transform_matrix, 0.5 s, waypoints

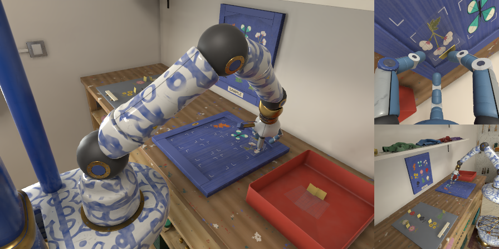R 638 -9 58, 34 21 -92, 83 39 40, 44, tips 0 -30 147, 26 15 147, -26 15 146. Base. Camera -36 -451 593, 49 69 -53, 82 -56 3
matrix: -0.445 0.829 0.339 0.638 0.895 0.394 0.210 -0.009 0.041 0.396 -0.917 0.058; gripper: 0.044; thumb: 0.000 -0.030 0.147; index: 0.026 0.015 0.147; middle: -0.026 0.015 0.146
base: 0.000 0.000 0.000

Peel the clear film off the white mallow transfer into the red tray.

matrix: -0.690 0.721 -0.064 0.632 0.610 0.627 0.484 0.002 0.389 0.295 -0.873 0.049; middle: -0.026 0.015 0.147
